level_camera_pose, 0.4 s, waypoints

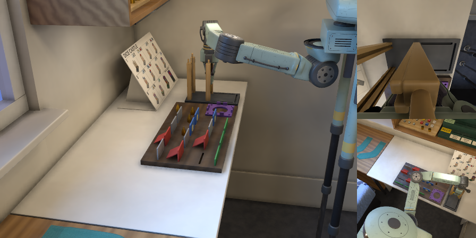R 131 665 1828, 0 100 0, 98 0 -22, 4. Base. Camera 770, -1 43 90, 100 3 0
R533666707500600500598500478004 B500500500

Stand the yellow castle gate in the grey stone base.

R538666706500600500597500478000
